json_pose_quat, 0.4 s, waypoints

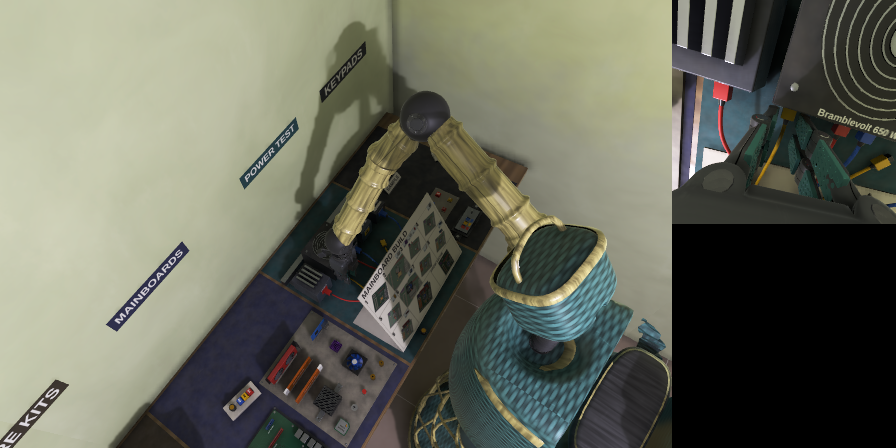R 646 -29 60, -1 0 -100, 13 -99 0, 25. Base. Camera 88 414 1513, 42 -33 -85, -75 -65 -11
{"arm": {"position": [0.646, -0.029, 0.060], "rotation": [0.002, -0.998, -0.065, 0.003], "gripper": 0.025}, "base": [0.000, 0.000, 0.000]}

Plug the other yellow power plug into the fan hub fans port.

{"arm": {"position": [0.628, -0.073, 0.093], "rotation": [0.002, -1.000, 0.017, 0.002], "gripper": 0.034}}
